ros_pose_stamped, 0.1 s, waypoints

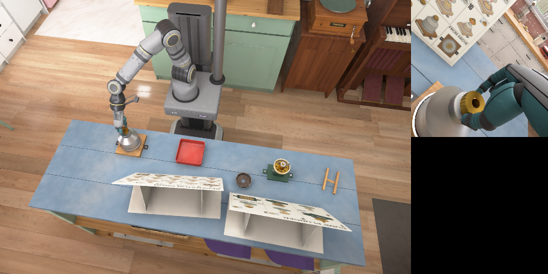R 380 -226 150, 0 0 -100, 100 1 0, 22, tips 11 15 105, 13 61 106, 6 38 53. Base. Camera 964 264 1203, -50 -9 -86, -16 99 -1
pose: {position: {x: 0.3799, y: -0.2257, z: 0.1500}, orientation: {x: -0.703, y: -0.712, z: -0.003, w: 0.001}}
gripper: {position: 0.0220}
thumb: {thumb_x: 0.0113, thumb_y: 0.0149, thumb_z: 0.1046}
index: {index_x: 0.0132, index_y: 0.0606, index_z: 0.1055}
middle: {middle_x: 0.0055, middle_y: 0.0382, middle_z: 0.0526}
base: {forward: 0.0000, left: 0.0000, turn_left: 0.000}

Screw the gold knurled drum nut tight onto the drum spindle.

pose: {position: {x: 0.3791, y: -0.2421, z: 0.1504}, orientation: {x: -0.704, y: -0.710, z: -0.003, w: 0.000}}
gripper: {position: 0.0225}
thumb: {thumb_x: 0.0133, thumb_y: 0.0144, thumb_z: 0.1046}
index: {index_x: 0.0137, index_y: 0.0617, index_z: 0.1054}
middle: {middle_x: 0.0056, middle_y: 0.0373, middle_z: 0.0535}
base: {forward: -0.0002, left: -0.0004, turn_left: 0.000}
